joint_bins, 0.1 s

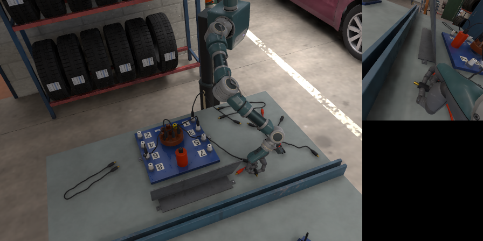R joints 63 50 -99 58 -122 83 -13, 501 -522 3, 21 -24 -95, -76 -65 -1, 3, tips 18 35 106, 19 61 108, 6 45 63, -10 42 56, -22 41 51. Torso joints 859. Base. Camera 865 -1444 1283, -48 55 -68, 80 59 -9

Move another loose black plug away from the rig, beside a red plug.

126 125 128 123 128 125 128 0 128 128 128 128 128 128 128 128 128 128 128 128 128 128 128 128 128 128 128
